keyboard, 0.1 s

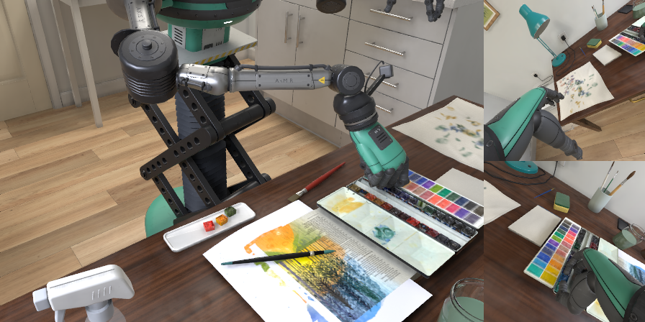R 265 484 673, 5 96 26, 66 17 -74, 5, tips 18 32 107, 18 60 108, 6 43 67, -10 41 60, -21 40 54. L 420 271 1098, 0 100 0, -72 0 69, 96, tips 15 12 123, 21 -106 124, 4 -106 125, -13 -107 122, -28 -104 102. Base. Camera 1270, 0 55 84, 100 0 0

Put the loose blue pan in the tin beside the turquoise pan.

R> f1 s1 x3
